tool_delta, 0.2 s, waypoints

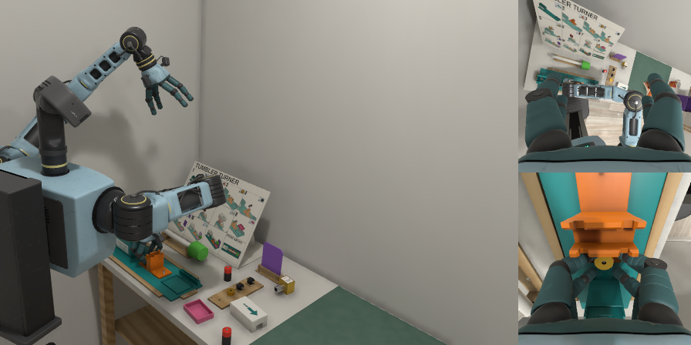R -338 884 1430, -5 100 5, -69 0 -72, 11, tips 21 -9 128, 19 19 131, -19 20 131, -19 -19 131. L -254 330 1438, 47 87 16, 81 -36 -47, 112, tips 19 66 131, 19 -66 131, -19 -66 131, -19 66 131. Base. Camera 1697, 2 35 94, 100 -7 0

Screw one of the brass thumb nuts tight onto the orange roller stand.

R501492499500500500508t498491503i500500500m500500500 L500500500500500500500 B500500500
